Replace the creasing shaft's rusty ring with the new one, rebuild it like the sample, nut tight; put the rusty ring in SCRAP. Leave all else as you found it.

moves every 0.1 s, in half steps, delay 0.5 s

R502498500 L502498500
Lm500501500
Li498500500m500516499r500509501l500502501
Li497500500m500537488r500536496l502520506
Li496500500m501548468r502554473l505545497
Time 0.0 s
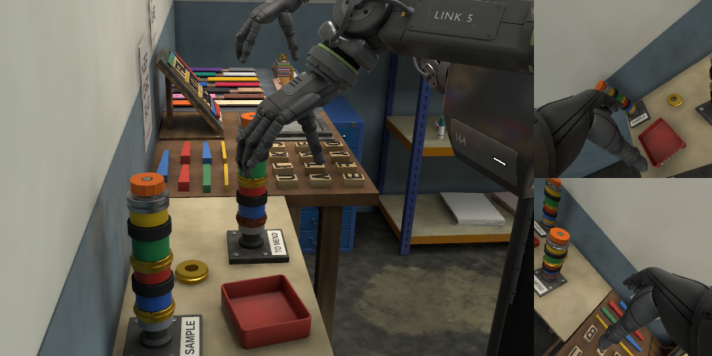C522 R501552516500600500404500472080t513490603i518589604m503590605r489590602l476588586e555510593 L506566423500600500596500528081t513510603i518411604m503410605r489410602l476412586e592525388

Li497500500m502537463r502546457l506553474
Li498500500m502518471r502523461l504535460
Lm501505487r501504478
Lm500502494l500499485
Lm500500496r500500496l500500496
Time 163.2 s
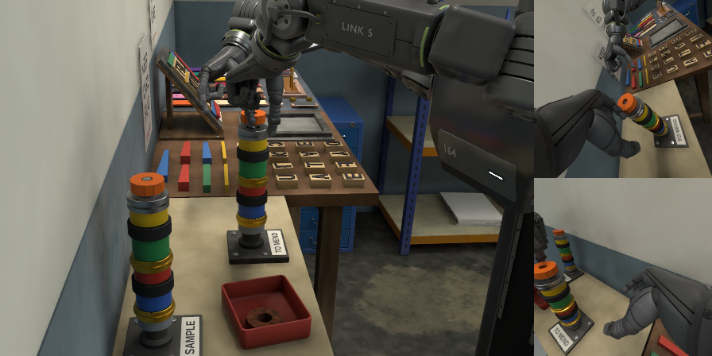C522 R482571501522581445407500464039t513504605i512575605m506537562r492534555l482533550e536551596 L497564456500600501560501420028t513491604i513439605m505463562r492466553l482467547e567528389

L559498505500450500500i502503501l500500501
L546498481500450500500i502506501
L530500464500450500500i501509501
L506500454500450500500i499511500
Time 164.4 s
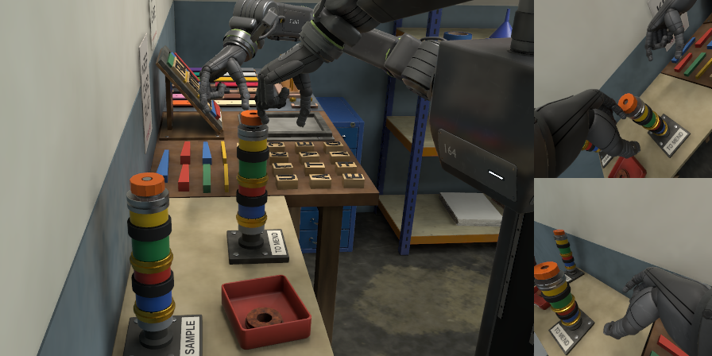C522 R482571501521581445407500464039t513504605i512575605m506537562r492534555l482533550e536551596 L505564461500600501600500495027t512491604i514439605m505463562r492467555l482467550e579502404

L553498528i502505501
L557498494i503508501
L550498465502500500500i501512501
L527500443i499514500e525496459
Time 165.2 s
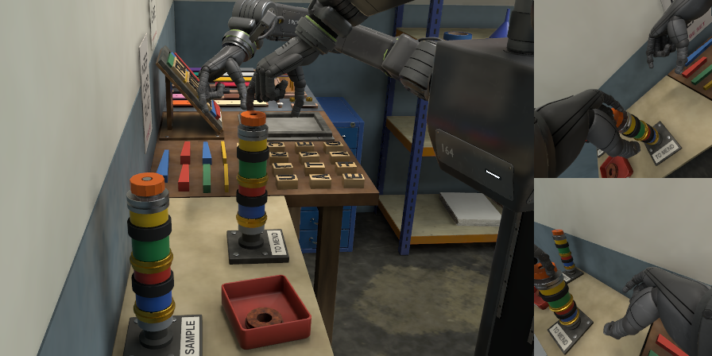C522 R482571503521581445407500464039t513504605i512575605m506537562r492534555l482533550e537551596 L505564473499600500599501510036t513491604i516421605m505463562r492467555l482467550e575500417

L457500538i498493500
L483498558i499492500
L508500566i500497500e485494550
L536498553i501502501
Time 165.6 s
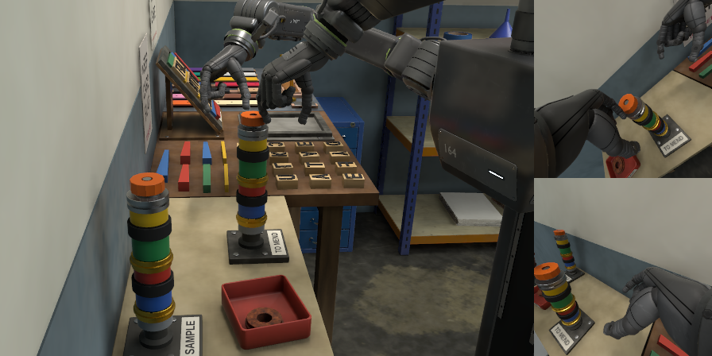C522 R482571501521581445407500464039t513504605i512575605m506537562r492534555l482533550e536551596 L505564462499600501599501511027t512491604i514439605m505463562r492467555l482467550e578500410

L555498529i502506501
L564498494i502508501
L559500462i501511500
L538500433i499512500
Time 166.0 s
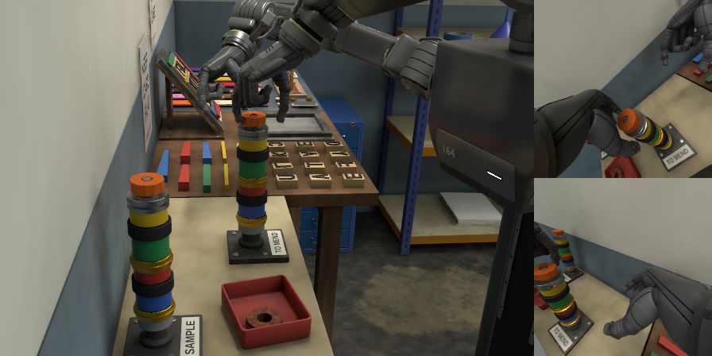C522 R482571502521581445407500464039t513504605i512575605m506537562r492534555l482533550e537551596 L498565468500600500599500512034t512491604i510426604m505463562r492467555l482467550e572503414

L507500417i498507499e522506446
L466500433i498502500e496518468
L435500465i499497500e469524498
L431500513i499495500
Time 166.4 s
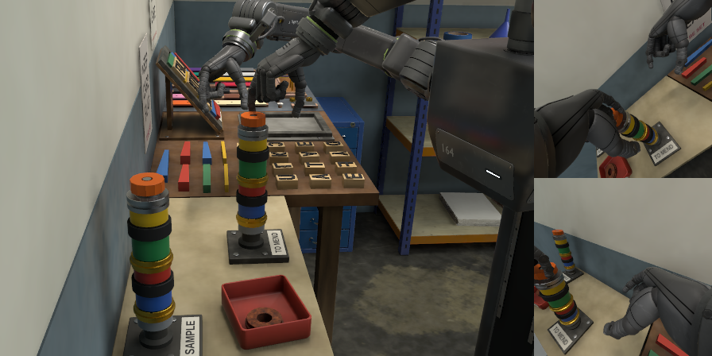C522 R482571503521581445407500464039t513504605i512575605m506537562r492534555l482533550e537551596 L506565473499600500599501510034t512491604i515425606m505463562r492467555l482467550e575500417

L443500545
L468498545
L487498528
hold
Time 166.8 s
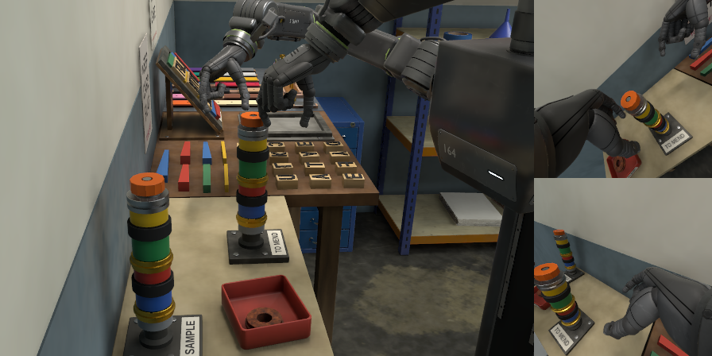C522 R482571501521581445407500464039t513504605i512575605m506537562r492534555l482533550e536551596 L505565461500600501599500511029t512491604i513436605m505463562r492467555l482467550e579500409

hold
hold
hold
L513500520500484500500
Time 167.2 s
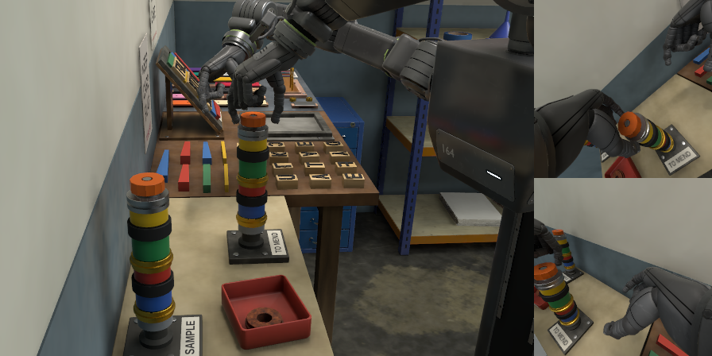C522 R482571503521581445407500464039t513504605i512575605m506537562r492534555l482533550e537551596 L496565467500600500599500511031t512491604i512431605m505463562r492467555l482467550e571504414

L525500538500468500500
L533500548500456500500
L536498544500452500500e494490563
L540498529500450500500e486504540
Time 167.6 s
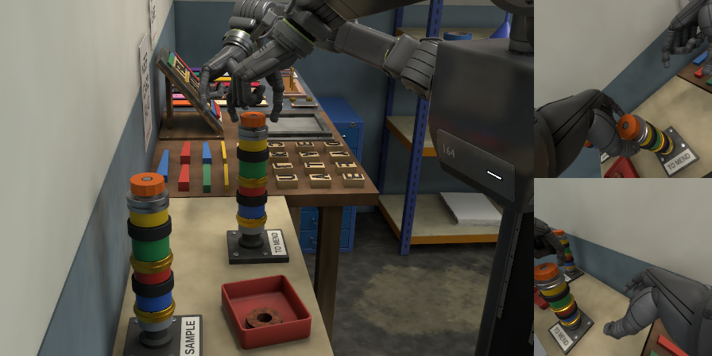C522 R482571502521581445407500464039t513504605i512575605m506537562r492534555l482533550e537551596 L496565467500600500599500511031t512491604i512431605m505463562r492467555l482467550e571504415

L543500509500452500500i501507501e481512516
L543500486500460500500i500508501
L540500465500470500500e512490495
L531498444500482500500i498502500e526480486
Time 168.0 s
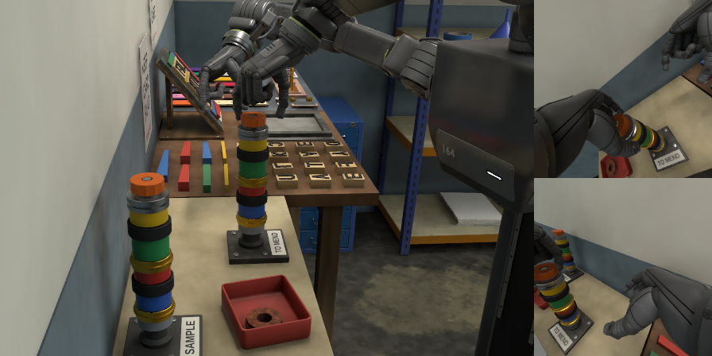C522 R482571502521581445407500464039t513504605i512575605m506537562r492534555l482533550e537551596 L499565473500600500596500528034t512491604i512426605m505463562r492467555l482467550e571502422

L513500433i497497499e525484475
L481500439i498496499e506500475
L453500459i499496500
L438500490i500497500
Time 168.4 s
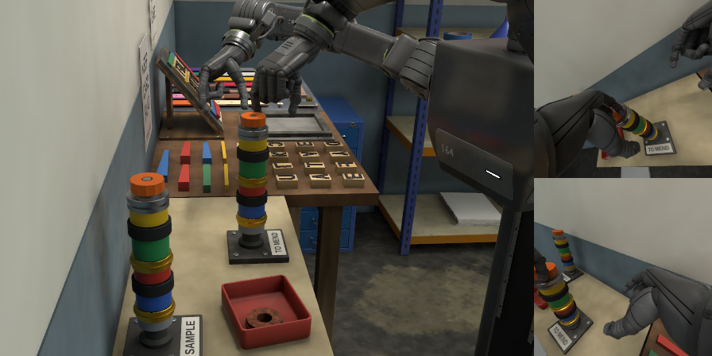C522 R482571503521581445407500464039t513504605i512575605m506537562r492534555l482533550e537551596 L505565475499600500586500551030t512491604i515435606m505463562r492467555l482467550e570502427

L438500515e448542518
L460500521e457536516
hold
L497498503
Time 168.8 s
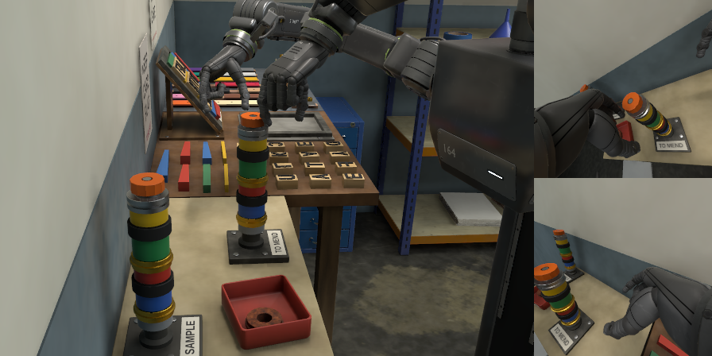C522 R482571502521581445407500464039t513504605i512575605m506537562r492534555l482533550e536551596 L506565465500600500583500556030t512491604i512433605m505463562r492467555l482467550e574499423

hold
hold
hold
L500500498500464500500t500494500i500505500
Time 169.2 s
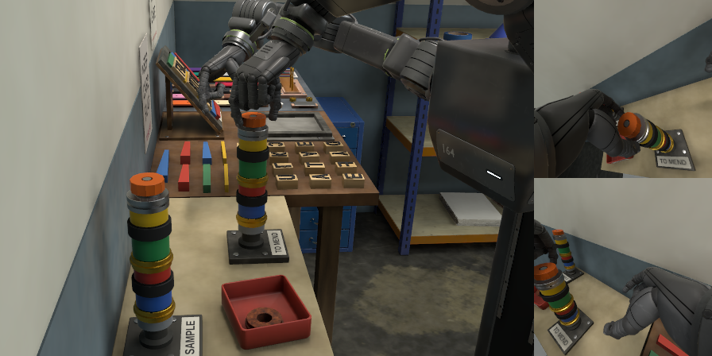C522 R482571502521581445407500464039t513504605i512575605m506537562r492534555l482533550e537551596 L496565467500600500583500556031t512491604i512431605m505463562r492467555l482467550e567505424

L502500499500436500500e493496577
L502500499500436500500i500505500
L504498501t500496500i500505500e503494554
Lt500496500i500505500
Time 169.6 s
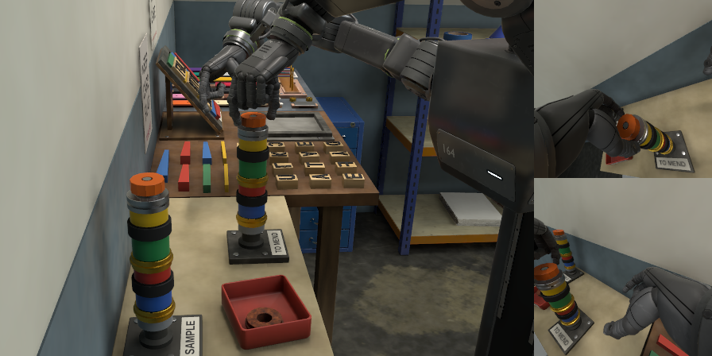C522 R482571502521581445407500464039t513504605i512575605m506537562r492534555l482533550e537551596 L496565467500600500583500556031t512491604i512431605m505463562r492467555l482467550e566506424

Lt500496500i501500500
Lt500500499i500501500
Lt501485497i502516497m500500499r500500499
Lt503470490i504530489m500500497r500500498l501500498
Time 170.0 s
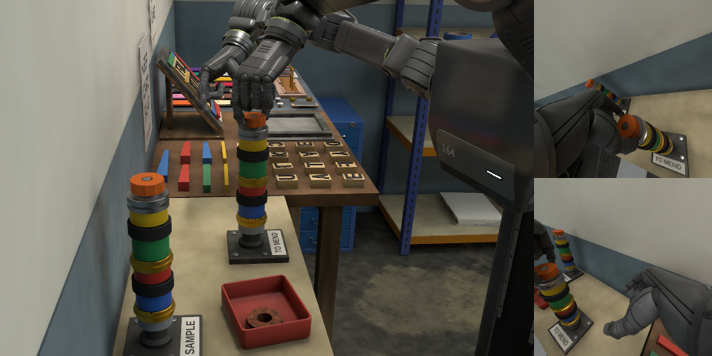C522 R482571502521581445407500464039t513504605i512575605m506537562r492534555l482533550e537551596 L495565467500600500564500577024t513486605i512436605m505463562r492467555l482467550e565505433

Lt504461483i506539482r500500497
Lm500500497
L502498500500506500500t505461483m500500497r500500498l500500498
L504500499500536500500r500500498e492510450
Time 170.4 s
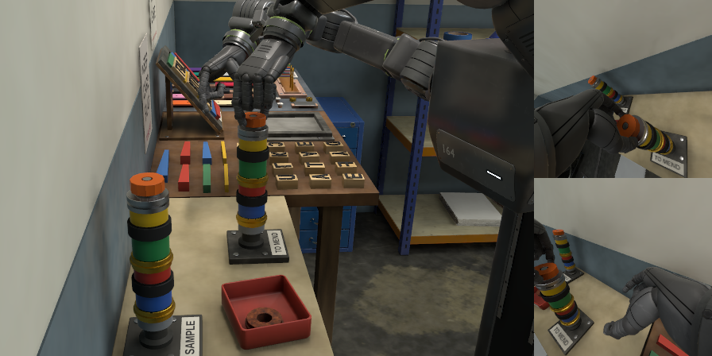C522 R482571502521581445407500464039t513504605i512575605m506537562r492534555l482533550e537551596 L496565467500600500561500579022t513484604i513436605m505463562r492467555l482467550e566505435

L505498497500570500500t506462483m500500497r500500498l500500498e491520407
L505498497500598500500
L503498497500608500500m500500498r500500498l500499498
L502498499500612502500m500500498r500500498
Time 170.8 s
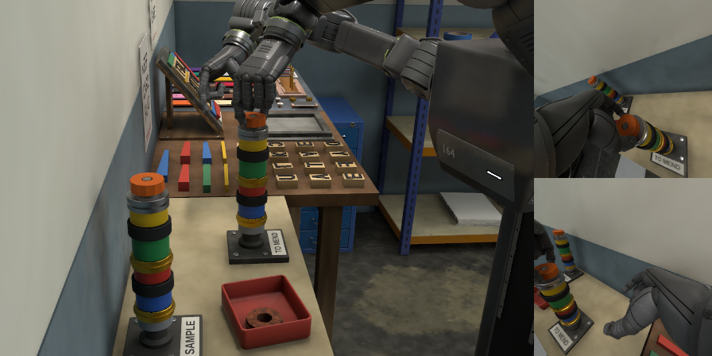C522 R482571502521581445407500464039t513504605i512575605m506537562r492534555l482533550e537551596 L496565467500600500561500579018t512482604i514439605m505463559r492467553l482467548e566505435

L502500500501612502500e504544396
L504500501502612500500t502462483i507538482m500499498r500499498l500499498
L504498499502612500500
L502500499502612500500
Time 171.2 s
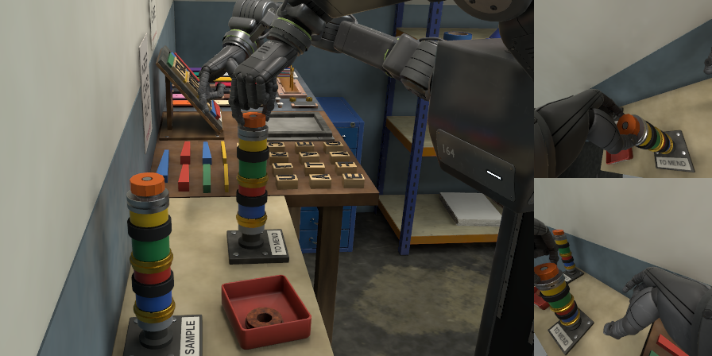C522 R482571502521581445407500464039t513504605i512575605m506537562r492534555l482533550e537551596 L496565467501600500587500549018t515482604i512438605m505463555r492467551l482467546e565507424

L502498499501606502500e479582445
L502498499501576502500t502463483r499499500
L502498499501542502500
hold
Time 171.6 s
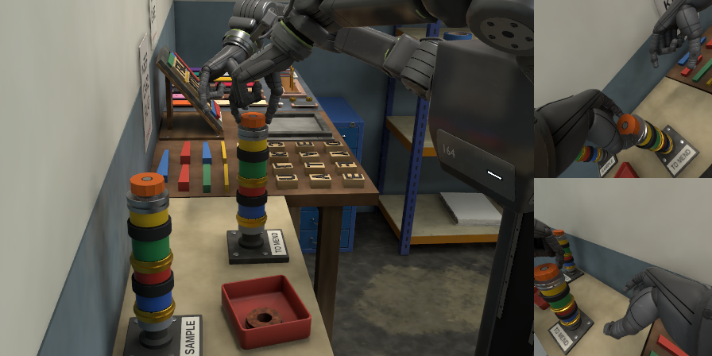C522 R482571502521581445407500464039t513504605i512575605m506537562r492534555l482533550e537551596 L496565467501600500599499487018t515481604i512438605m505463553r492466548l482465544e566513406

hold
Lr500499499
hold
L504498501500510500500
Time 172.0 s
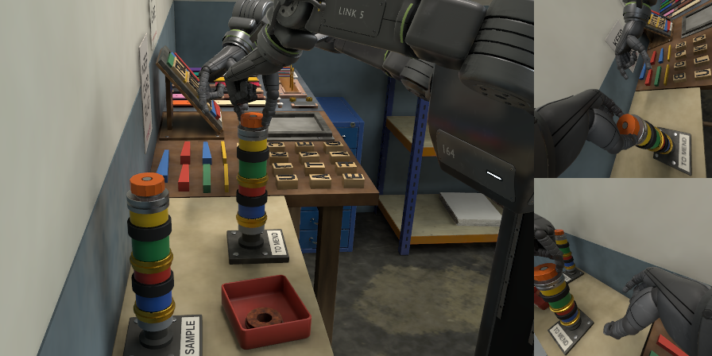C522 R482571502521581445407500464039t513504605i512575605m506537562r492534555l482533550e537551596 L496565467500600500578500437019t514481604i512438605m505462553r492465547l482465543e563526396

L504498501500528500500
L504498501500544500500
L502500499500554500500t501463483
L504500501500558500500
L504498501500560500500e473538516
